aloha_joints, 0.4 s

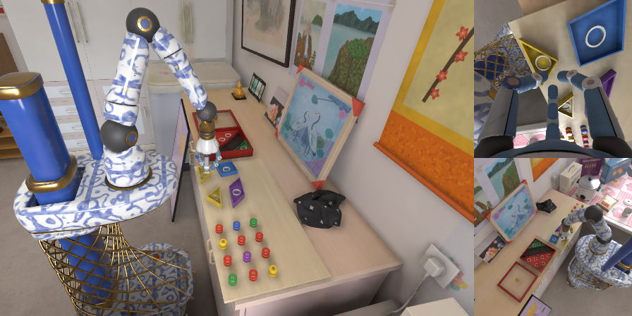R joints -51 22 -43 139 34 28 25, 353 60 63, 1 0 -100, 70 -71 0, 19, tips 0 -18 146, 15 8 146, -15 8 146. Torso joints 524. Base. Camera 223 -821 723, 22 79 -56, 97 -25 4
[-0.891, 0.391, -0.755, 2.427, 0.586, 0.490, 0.438, 0.13, 0.000, -0.018, 0.146, 0.015, 0.008, 0.146, -0.015, 0.008, 0.146, 0.524, 0.000, 0.000, 0.000]

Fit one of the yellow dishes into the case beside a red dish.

[-0.886, 0.400, -0.745, 2.423, 0.592, 0.486, 0.430, 0.13, 0.000, -0.018, 0.147, 0.014, 0.008, 0.146, -0.015, 0.008, 0.146, 0.524, 0.000, 0.000, 0.000]
